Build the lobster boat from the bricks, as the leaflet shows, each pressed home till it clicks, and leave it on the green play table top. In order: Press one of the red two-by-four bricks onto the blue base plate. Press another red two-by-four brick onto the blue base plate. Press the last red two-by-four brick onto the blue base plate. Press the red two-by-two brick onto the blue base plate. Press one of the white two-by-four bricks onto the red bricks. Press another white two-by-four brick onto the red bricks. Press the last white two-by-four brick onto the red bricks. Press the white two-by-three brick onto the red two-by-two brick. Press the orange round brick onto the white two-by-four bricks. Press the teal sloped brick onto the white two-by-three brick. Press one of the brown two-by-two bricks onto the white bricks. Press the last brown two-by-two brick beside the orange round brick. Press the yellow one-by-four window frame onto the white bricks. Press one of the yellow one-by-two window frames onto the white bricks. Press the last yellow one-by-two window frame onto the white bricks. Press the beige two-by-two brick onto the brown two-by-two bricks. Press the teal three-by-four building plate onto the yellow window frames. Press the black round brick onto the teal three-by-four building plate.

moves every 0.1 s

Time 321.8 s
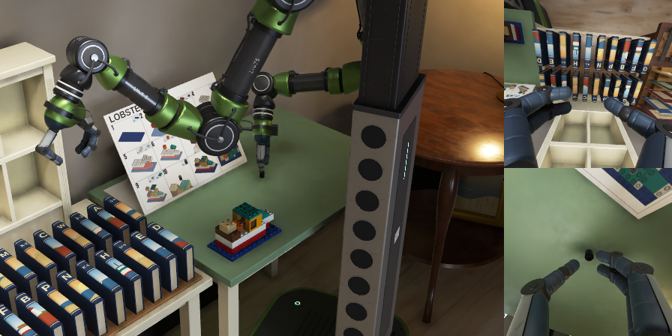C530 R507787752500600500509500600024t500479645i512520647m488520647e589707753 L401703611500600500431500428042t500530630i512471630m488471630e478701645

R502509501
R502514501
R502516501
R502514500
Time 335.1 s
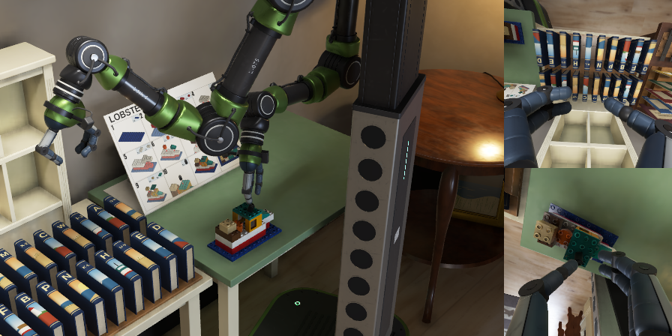C530 R499766677501600500523500597030t500476645i512523646m488523647e562710756 L401703611500600500431500428042t500530630i512471630m488471630e478701645

R503507508
R502511503500500501500
R503514503
R504518505
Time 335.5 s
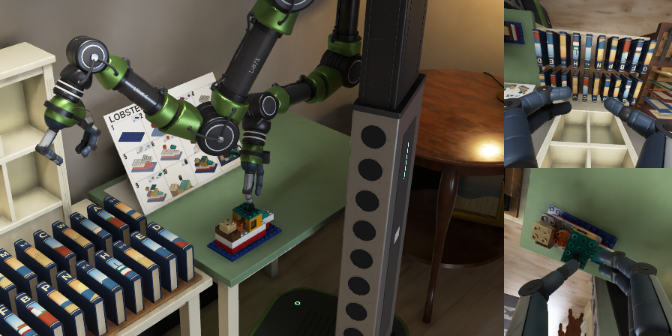C530 R499767677499600498523502597028t500478644i512523646m488523647e563710758 L401703611500600500431500428042t500530630i512471630m488471630e478700645

R504518506t500497501
Rt500496502
Rt500496503
Rt500496504
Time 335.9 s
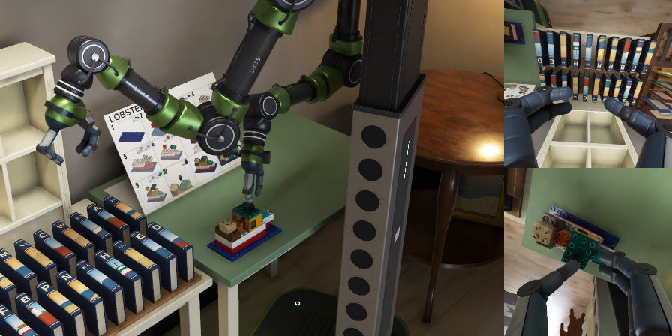C530 R499767677498600496523504597028t500478643i512523646m488523647e564710758 L401703611500600500431500428042t500530630i512471630m488471630e478700645

Rt500495504
hold
Rt500494504
R505518506t500493505
R505519506
R505520507t500492505
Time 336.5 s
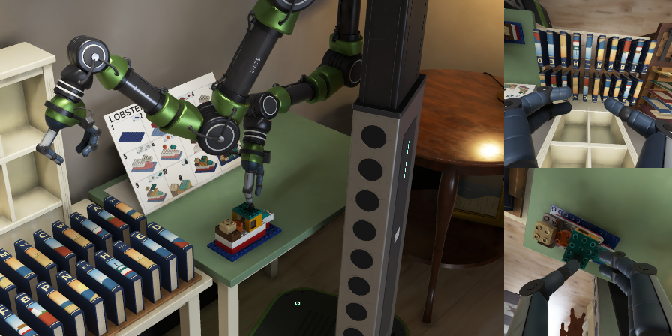C530 R499767677498600495523505597027t500478645i512523646m488523647e564710759 L401703611500600500431500428042t500530630i512471630m488471630e478701645

Rt500491504
Rt500491504
Rt500491504
Rt500491504
hold
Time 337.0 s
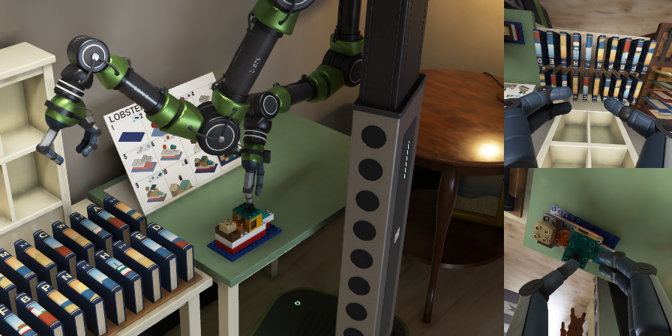C530 R499767677498600494523506597029t500477645i512523647m488523647e565710759 L401703611500600500431500428042t500530630i512471630m488471630e478701645

Rt500491504
R505522506
Rt500491504
hold
Rt500490504
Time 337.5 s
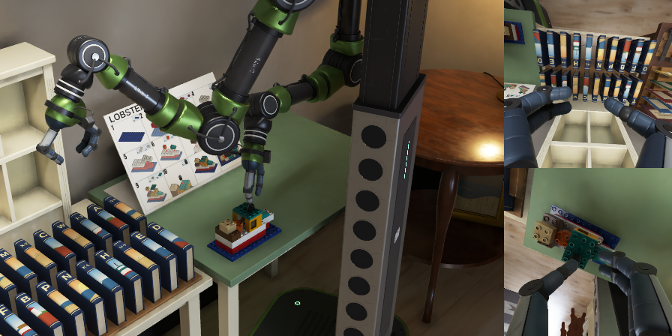C530 R499767677498600494523506597029t500477645i512523646m488523647e565710759 L401702611500600500431500428042t500530630i512471630m488471630e478701645

hold
hold
hold
R503499503
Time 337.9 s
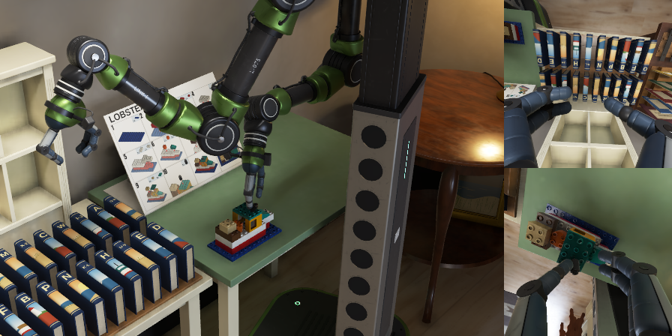C530 R500771679499600497523503597039t500467649i512523646m488523647e565711759 L401703611500600500431500428042t500530630i512471630m488471630e478701645

R498466496t500503500
R498462496t500505498
R499473498t500507497
Rt500506497
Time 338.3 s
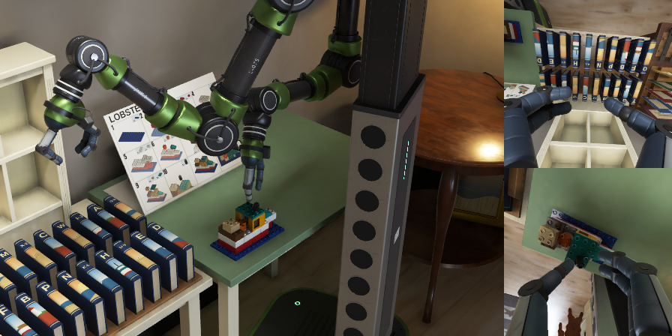C530 R499763678499600499523501597034t500472647i512523646m488523647e564711758 L401702611500600500431500428042t500530630i512471630m488471630e477701645

hold
Rt500502499
hold
R501500500
hold
R502500500500499501500t500503500i500497500m500497500
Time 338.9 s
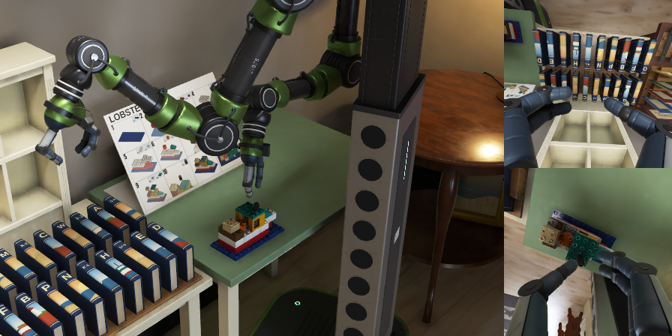C530 R499762678500600500523500597030t500476645i512523646m488523647e563710758 L401703611500600500431500428042t500530630i512471630m488471630e478701645

R505502498501495505500t500504499i500497499m500497499
R508504495503489511500t500502500i500498500m500497500
R510506493504485515500t500505499i500496499m500496499
R512506492504483517500t500500501i500500501m500500501
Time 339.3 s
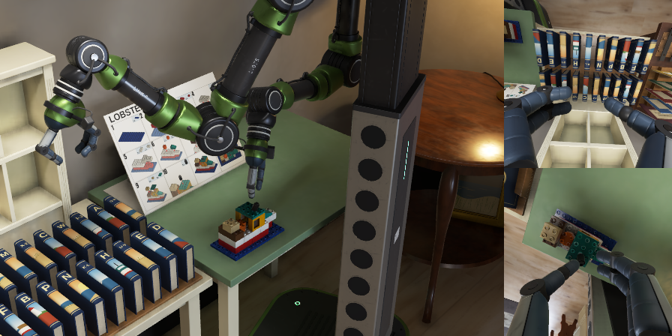C530 R501763677491600502515500599024t500479645i512520646m488520646e564710759 L401703611500600500431500428042t500530630i512471630m488471630e478701645

R512507492504482517500t500505499i500497499m500497499
R512507493504482518500t500498501i500501501m500501501
R512507493504481518500m500501500
R511506493504482517500
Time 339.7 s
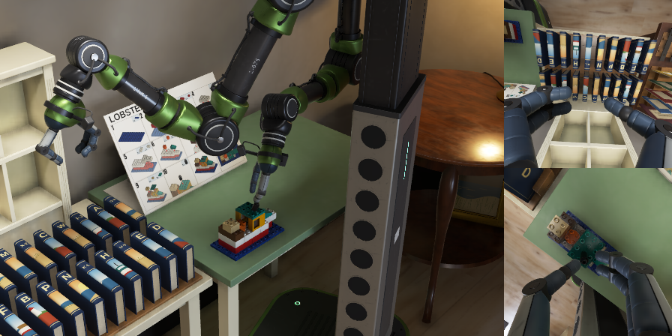C530 R503765674472596503496496600022t500480645i512520647m488519647e567710762 L401703611500600500431500428042t500530630i512471630m488471630e478701645

R509504495503487512500t500499500
R506503497
R503502499500497503500
hold
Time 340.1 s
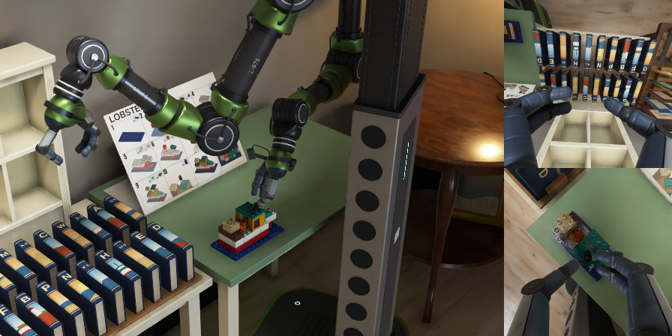C530 R505766673462593501486493599024t500479646i512520647m488520646e567710764 L401703611500600500431500428042t500530630i512471630m488471630e478701645

hold
hold
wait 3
R501503500499500501500
R500507499498499502500
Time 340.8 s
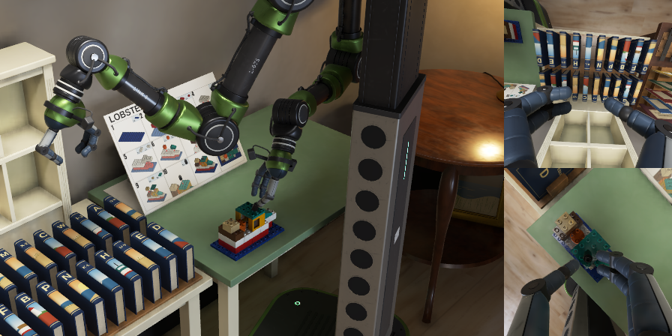C530 R505766673462592501485493599024t500479646i512520647m488520646e567710764 L401703611500600500431500428042t500530630i512471630m488471630e478701645

R498511499
R497512500
R497511500
R497508500
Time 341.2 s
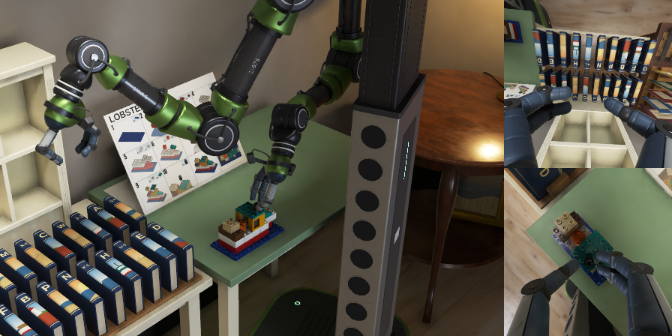C530 R504770673460592499484494599024t500479646i512520647m488520646e568710764 L401703611500600500431500428042t500530630i512471630m488471630e478701645

hold
hold
R501501501
Rt500504500i500495500m500496500
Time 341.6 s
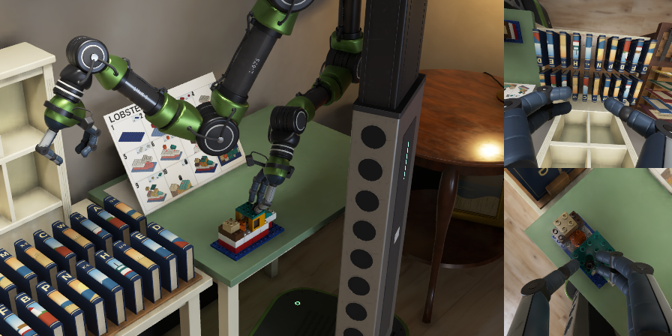C530 R503771672460592499484494599024t500479646i512520647m488520646e567710764 L401703611500600500431500428042t500530630i512471630m488471630e478701645

Rt500505500i500494500m500495500
R501500500t500505500i500494500
Rt500505500i500494500m500495500
Rt500505500i500494500m500495500
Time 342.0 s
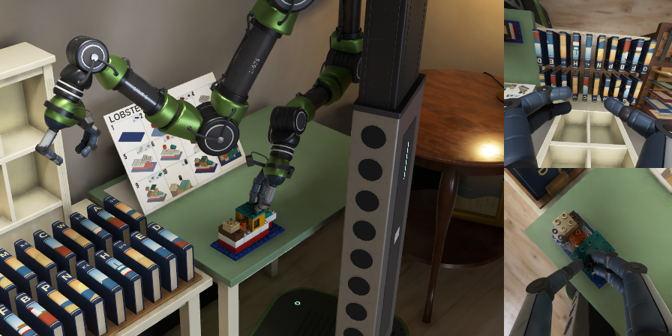C530 R503771672460592499484494599011t500485646i512513647m488514647e567710764 L401703611500600500431500428042t500530630i512471630m488471630e478701645

Rt500505500i500494500m500495500
Rt500505500i500494499m500495500
Rt500502499i500497499m500499499
Rt500505497i500496497m500497498
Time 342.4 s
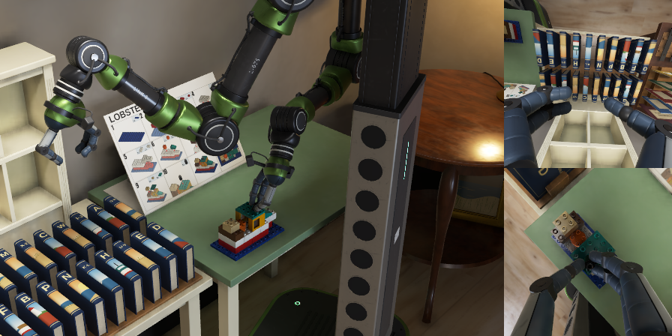C530 R503771672460592499484494599007t500487646i512510647m488512647e567710764 L401703611500600500431500428042t500530630i512471630m488471630e478701645

Rt500508496i500494497m500494497
Rt500509496i500493497
Ri500494498
Rt500507497m500493498
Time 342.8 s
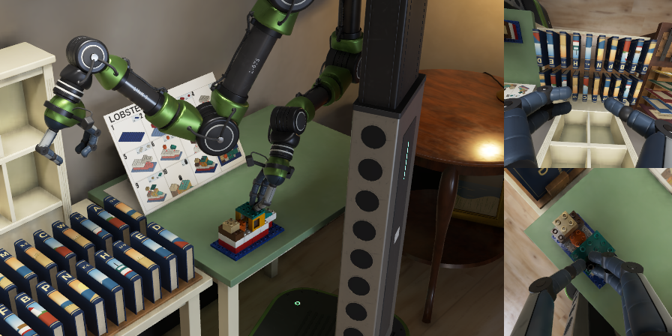C530 R503771672460592499484494599005t500489645i512509646m488512646e567710764 L401703611500600500431500428042t500530630i512471630m488471630e478701645

hold
hold
R501496501
R501493501500499500500
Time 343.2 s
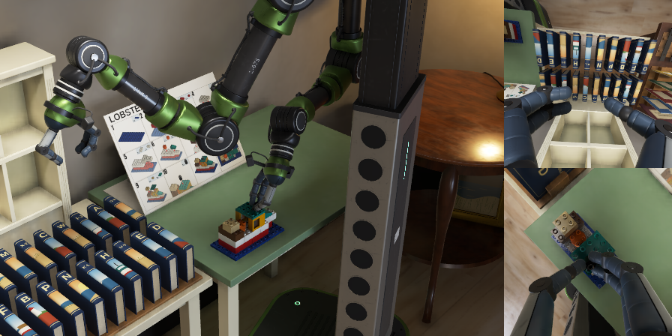C530 R503771672460592499484494599005t500489645i512509646m488512647e567710764 L401703611500600500431500428042t500530630i512471630m488471630e478701645

R500493501502494497500
R499495501503489493500
R497498500504484490500
R497499500505482489500
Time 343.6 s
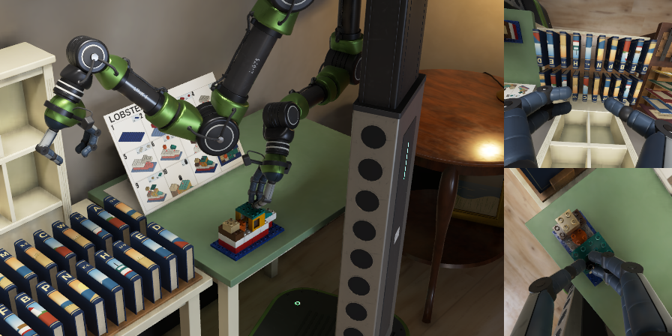C530 R503769673467594498473493596005t500489645i512509646m488512647e566710762 L401703611500600500431500428042t500530630i512471630m488471630e478701645

R497499500505481489500
R497498500505480488500
R497499501505480488500
R497499500506480488500
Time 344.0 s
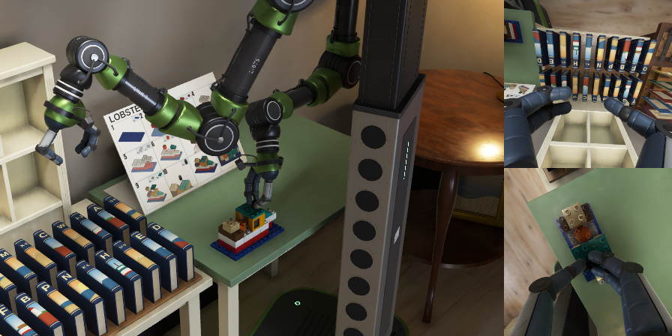C530 R502769673479598498453492588005t500489645i512509646m488512647e562710756 L401703611500600500431500428042t500530630i512471630m488471630e478701645

R497499500506480488500
R496499500506480488500
R497498500506481488500
R497498500505482489500
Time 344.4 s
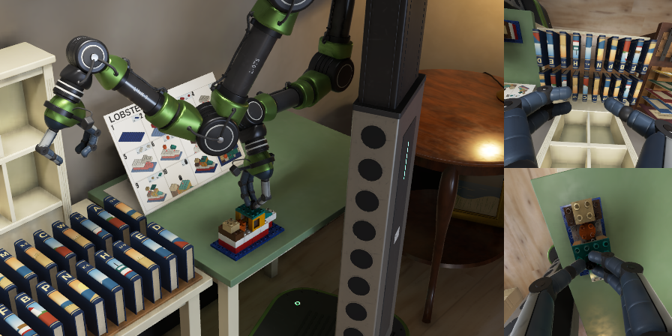C530 R501769673492600501435494575005t500489645i512509646m488512647e555710749 L401703611500600500431500428042t500530630i512471630m488471630e478701645

R498499501504486492500
hold
hold
hold
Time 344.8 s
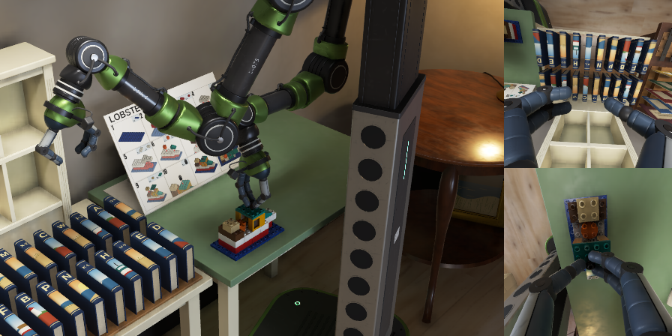C530 R500769673497600503427496568005t500489645i512509646m488512647e550709744 L401703611500600500431500428042t500530630i512471630m488471630e478701645

hold
R501500500
Ri500495498m500492497
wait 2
R502500498504500502500t500511495i500491496m500489495
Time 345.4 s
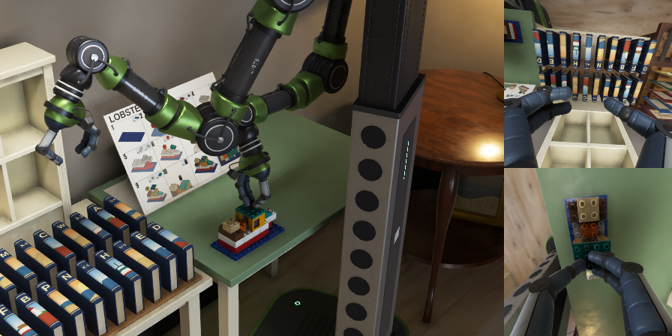C530 R500769673497600503427496568005t500489645i512509646m488512647e550708744 L401703611500600500431500428042t500530630i512471630m488471630e478701645

R502501496508500503500t500514493i500489495m500486493
R502502495t500515493
R502502497505500502500
Ri500492497m500486494
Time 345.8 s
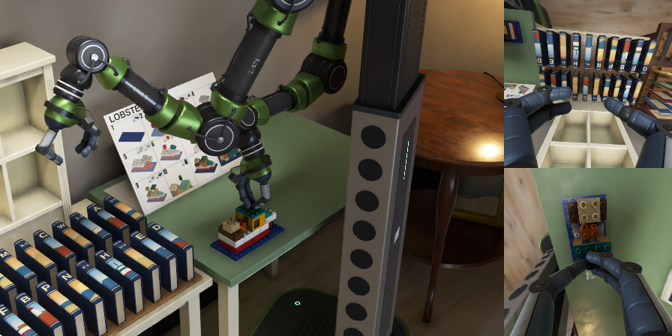C530 R500770672495599510427489568002t500490644i512506645m488512646e549708742 L401703611500600500431500428042t500530630i512471630m488471630e478701645

hold
hold
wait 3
Rt500513494m500484493
hold
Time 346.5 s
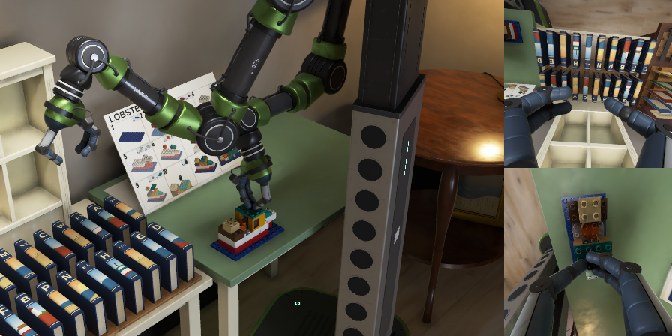C530 R501770672494599511427488568002t500490644i512506645m488512646e549708742 L401703611500600500431500428042t500530630i512471630m488471630e478701645

hold
R500500500499500500500
hold
R500502500499500499500
R501503501
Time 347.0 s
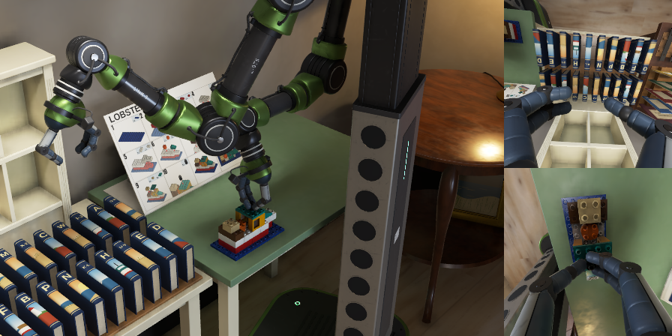C530 R500771672495599510427489568002t500490644i512506645m488512646e549708742 L401703611500600500431500428042t500530630i512471630m488471630e478701645

R501503501
Ri500494498
R502502501
hold
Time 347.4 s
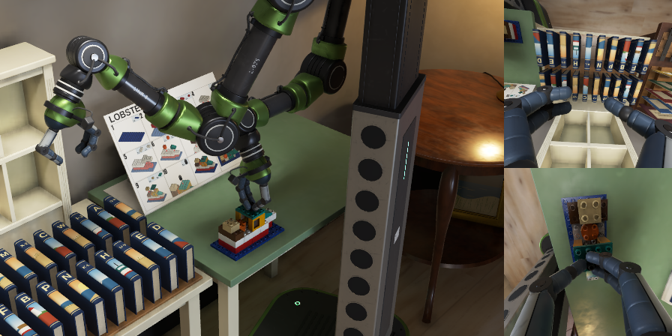C530 R500771671495599510427490568002t500490644i512506645m488512646e549708742 L401703611500600500431500428042t500530630i512471630m488471630e478701645

hold
R502502501
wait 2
R502501502499500501500
R502499503
R502499504498500501500
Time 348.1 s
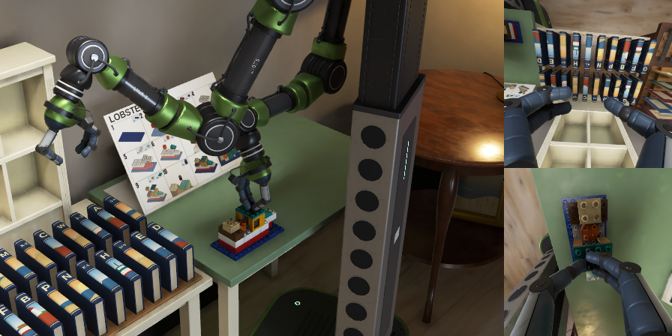C530 R500771672494599509427490568002t500490644i512506645m488512646e549708742 L401703611500600500431500428042t500530630i512471630m488471630e478701645

hold
R501499502
hold
hold
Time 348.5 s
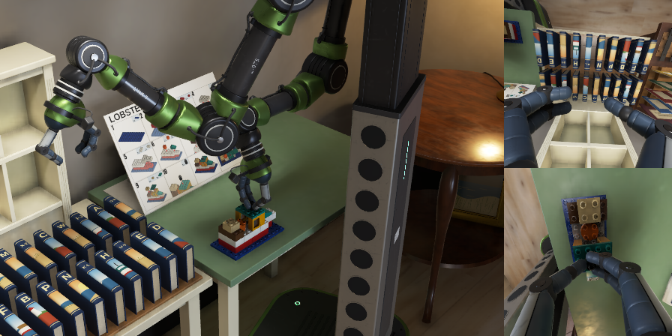C530 R500771672494600508427490568002t500490644i512506646m488512646e550708743 L401703611500600500431500428042t500530630i512471630m488471630e478701645

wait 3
R502500500
R503502501i500495498m500483492
R503505501
R503507502
R504509502501500500500
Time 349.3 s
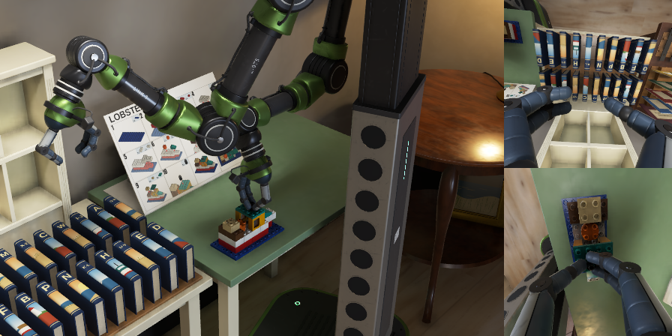C530 R500772672494600508427490568002t500490644i512506645m488512646e550708743 L401703611500600500431500428042t500530630i512471630m488471630e478701645

R504510502
R504510502
hold
Rt500513494i500491496m500487496
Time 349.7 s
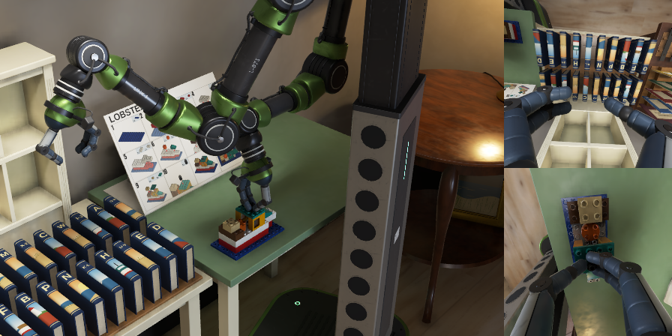C530 R501772672494599508427490568001t500491643i512506645m488512645e550708743 L401703611500600500431500428042t500530630i512471630m488471630e478701645

hold
hold
R501503502
R500499502500500500500t500509496i500493497m500489496
R499498501t500503499i500498499m500496499
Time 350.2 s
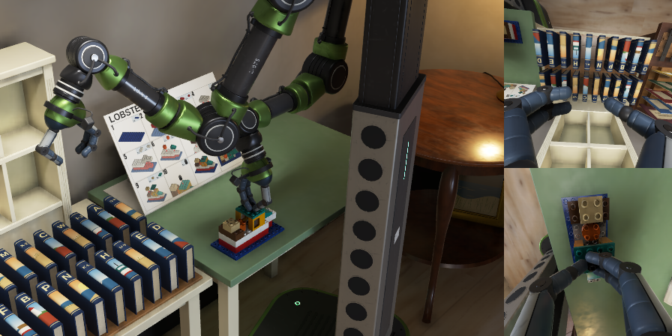C530 R501772672494599508427490568001t500492643i512505645m488513646e550708743 L401703611500600500431500428042t500530630i512471630m488471630e478701645

Rt500499500i500501500m500501500
Rt500498500i500503500m500502500
Rt500497500i500504500m500503500
Rt500496500i500505501m500503500
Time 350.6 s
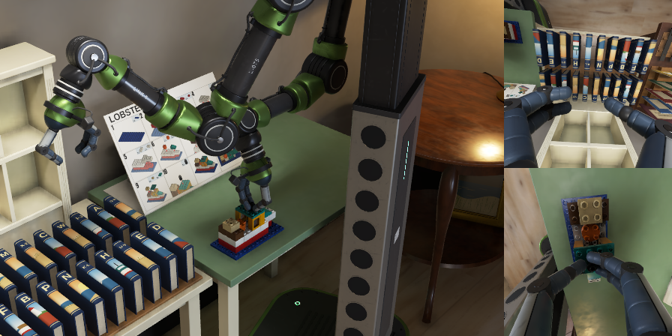C530 R500772672494599508427490568007t500489643i512507645m488517647e550708743 L401703611500600500431500428042t500530630i512471630m488471630e478701645

Rt500490501i500514501m500506499
Rt500491502i500517502m500507500
Rt500492502m500504500
Ri500505500m500500501
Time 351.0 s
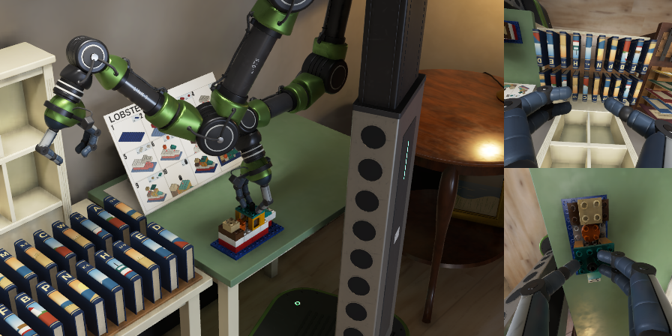C530 R500772672494599508427490568027t500479645i512523646m488523647e550708743 L401703611500600500431500428042t500530630i512471630m488471630e478701645

Ri500499500m500498500
hold
hold
R502489503500501500500
R502478507499504500500t500495500i500505500m500505500
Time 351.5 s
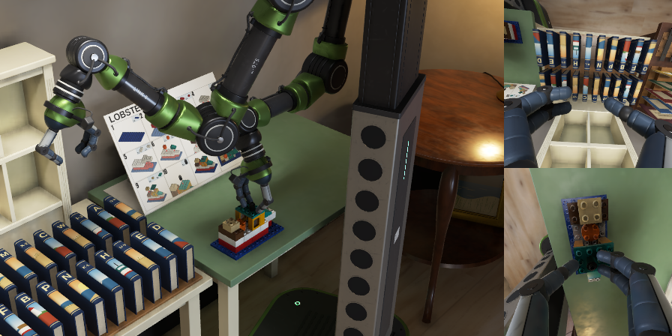C530 R500771672494599508428490568026t500478645i512521646m488521647e550708743 L401703611500600500431500428042t500530630i512471630m488471630e478701645

R502473518497509499500t500487500i500513500m500513500
R502475530496515498500t500479500i500521500m500521500
R502481546495523498500
R502486558495530498500
